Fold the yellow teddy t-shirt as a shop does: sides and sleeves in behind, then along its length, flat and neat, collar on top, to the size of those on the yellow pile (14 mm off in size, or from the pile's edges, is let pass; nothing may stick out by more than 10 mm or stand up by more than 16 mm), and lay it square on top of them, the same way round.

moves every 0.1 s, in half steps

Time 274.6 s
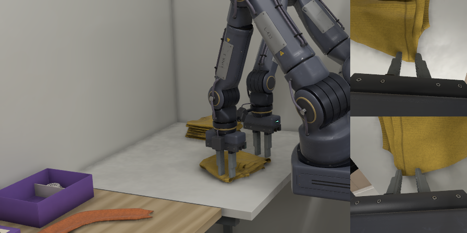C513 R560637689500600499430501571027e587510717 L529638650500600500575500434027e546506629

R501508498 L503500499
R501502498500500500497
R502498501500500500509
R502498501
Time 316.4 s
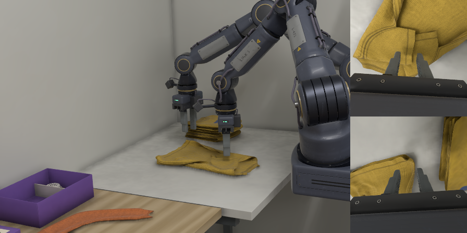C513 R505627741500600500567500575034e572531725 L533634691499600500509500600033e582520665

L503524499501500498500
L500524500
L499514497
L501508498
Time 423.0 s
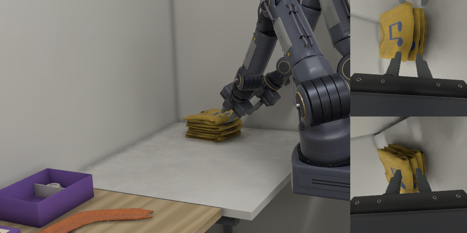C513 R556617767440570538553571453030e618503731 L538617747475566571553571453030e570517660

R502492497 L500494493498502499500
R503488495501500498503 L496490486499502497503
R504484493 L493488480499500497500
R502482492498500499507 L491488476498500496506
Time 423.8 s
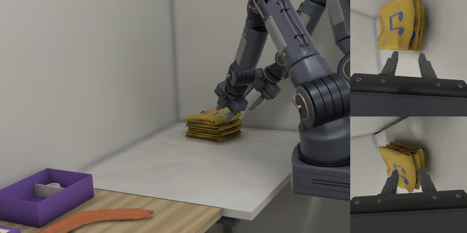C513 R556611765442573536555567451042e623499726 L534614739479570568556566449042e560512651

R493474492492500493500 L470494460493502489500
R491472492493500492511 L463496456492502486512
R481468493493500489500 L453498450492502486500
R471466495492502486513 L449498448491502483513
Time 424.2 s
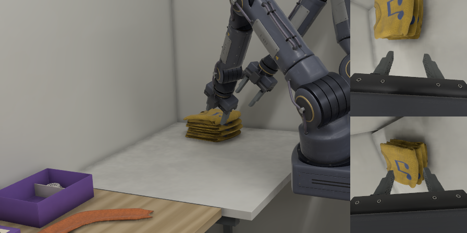C513 R554606764447579532559561447061e626497721 L526613730487576564561557445061e546511640

R463466500491504483500 L446498446489502482500
R458470501490504481511 L444498449489502480511e428526433
R457478503489502480500 L449498457489504480500
R456486505489502480509 L452500468490504481508
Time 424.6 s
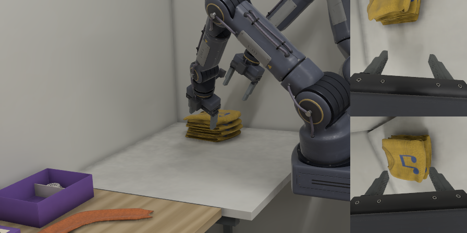C513 R545600765459587526565548442085e618496717 L514613720499582558567544440085e530516626

R455490506489502480500 L453502477489502482500
R453492510489502480507 L452504486489500482508
R454496512487502479500 L454504496491500483500
R454496512487502479506 L453504501491502483505
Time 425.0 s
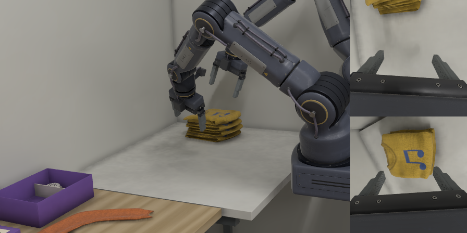C513 R535598767473595519571532437101e606501718 L504614717510585551571530436101e523524624

R456496512489502480500 L456506505492502486500
R461498512489500482503 L461506508493500489504
R464498510490500485500 L467504509494500490500
R474498508494500487500 L475502507495500493500
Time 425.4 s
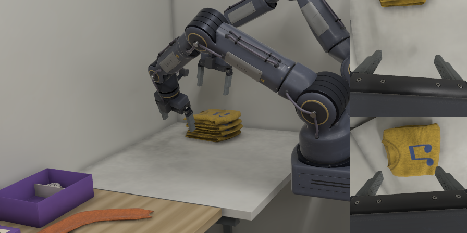C513 R527598770486599511574517434110e593508721 L496615719518587547573520434110e518532628

R485498503 L486500504496500495500
hold
hold
R501498498500500500500
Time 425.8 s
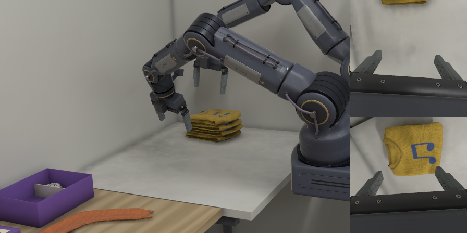C513 R525598771490599509574514434110e590511722 L494615720520587545573517434110e518534630

L501500498
hold
hold
hold
R502498501
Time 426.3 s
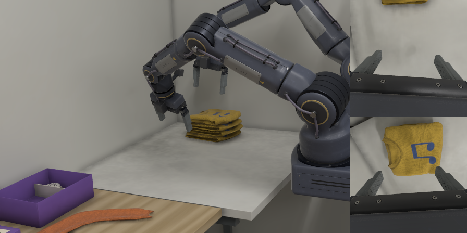C513 R524598771490599509574514434110e590511722 L494616719520587545573517434110e518534630

R503498502
hold
hold
hold
R506502494500486500500
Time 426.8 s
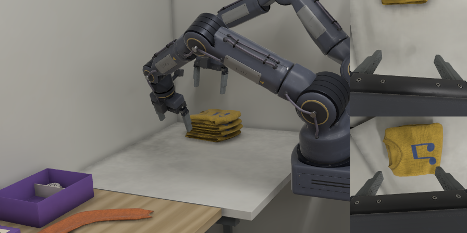C513 R525598771490599509574514434110e590511722 L494616719520587545573517434110e518534630

R510506490498472499500
R515508490498464499500
R514508492499464497500
R515508495499464497500
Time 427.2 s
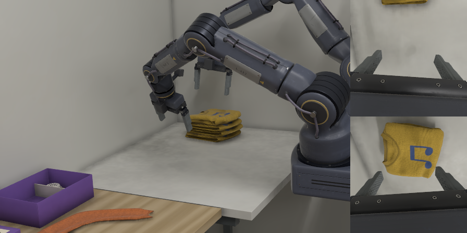C513 R527600770489599506587512452110e592510724 L494616720520587545573517434110e518534630

R514508492498464496500
R516508493498466496500
R514508492499464497500
R514508492499464497500
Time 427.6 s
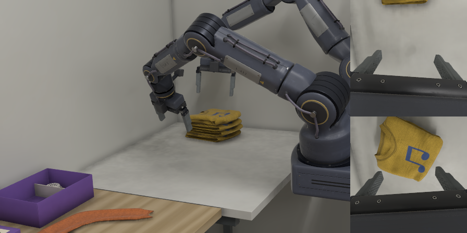C513 R530602768491600502597510477110e594511727 L494616720520587545573517434110e518534630

R516508493499464497500
R517508491499464497500
R514508492499466497497
R512510491502464497500
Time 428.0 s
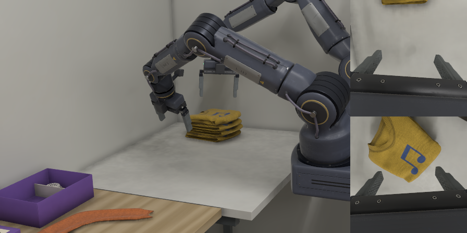C513 R532604767492600499600508502110e596511729 L494616720520587545573517434110e518534630

R513512494502464497500
R513512494500464496500
R513512494499466497500
R514514492501464498500
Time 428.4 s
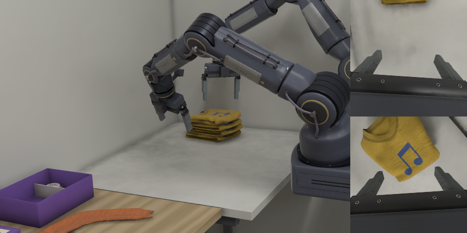C513 R535607766495600498596505528107e597511731 L494616720520587545573517434110e518534630

R514512492501464498500
R511512493502464497500
R511512493502464497500
R512512491502464497500
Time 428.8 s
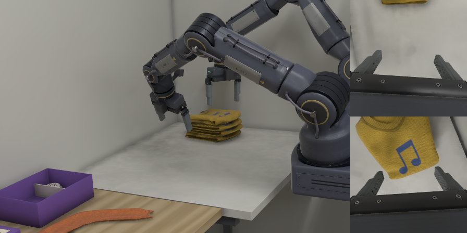C513 R537610765498600498585503552107e598512732 L494616720520587545573517434110e518534630

R513512494502464497500
R513512494501464498500
R513512494503466499500
R507506495503480499500
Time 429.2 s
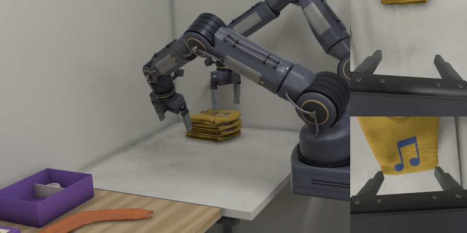C513 R539613764500600499569501572107e599512733 L494616720520587545573517434110e518534630

hold
hold
hold
R503510499500500500497
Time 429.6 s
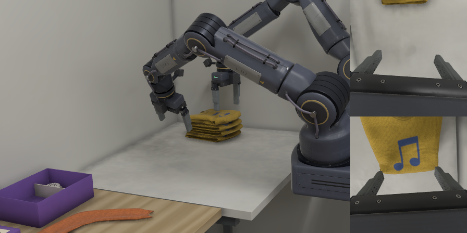C513 R539613763500600500567500574107e599512733 L494616720520587545573517434110e518534630

R503522499500500500496
R503528499
R502526501
R503522499
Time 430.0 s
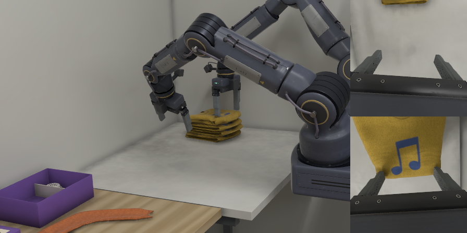C513 R540619764500600500567500574103e597514734 L494616720520587545573517434110e518534630

R501516498
R499512497
R501512498
R501512498
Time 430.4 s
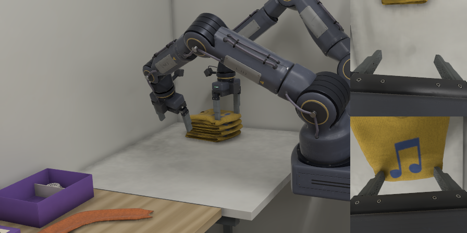C513 R540622764500600500567500574103e596516735 L494616720520587545573517434110e518534630

R501512498
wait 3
R501500498
hold
hold
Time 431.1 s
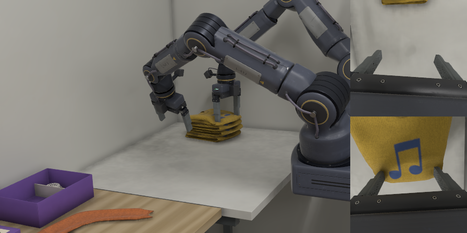C513 R540624764500600500567500574103e595516735 L494616720520587545573517434110e518534630

hold
R501500498
hold
R501502498
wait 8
R503498499
hold
R504498498
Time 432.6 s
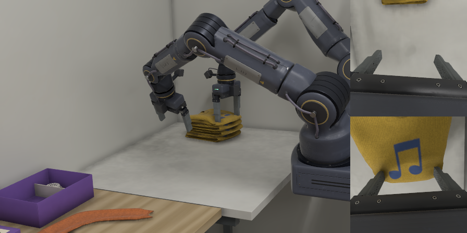C513 R540624764500600500567500574103e595516735 L494616720520587545573517434110e518534630

R505498496
R506498494
hold
R503496495
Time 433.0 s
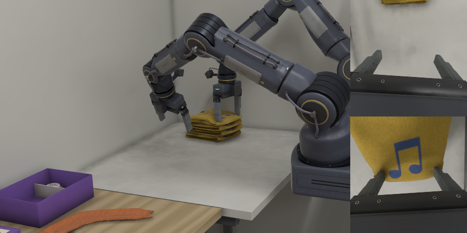C513 R540624763500600500567500574103e595516735 L494616720520587545573517434110e518534630

R503492495
R505488496
R504482498
R501472498500500500503
